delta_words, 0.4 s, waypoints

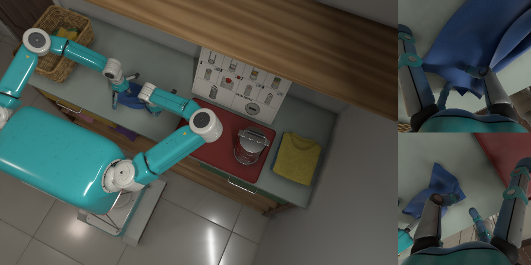R -183 1231 570, 6 98 18, -33 19 -92, 29, tips 0 -21 123, 95 0 109, 0 21 123, -95 0 109. L -372 1314 690, 3 100 -2, 91 -3 -40, 41, tips 0 9 123, 96 0 108, 0 -46 123, -96 0 109. Base. Camera 1330, 0 94 34, 100 0 0

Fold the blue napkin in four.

R right 0 tipaway 0 open 1i501500498m500501500r499500498 L down 5 tipaway 0 close 1t500500500i500500500m500500500r500500500 B500500500
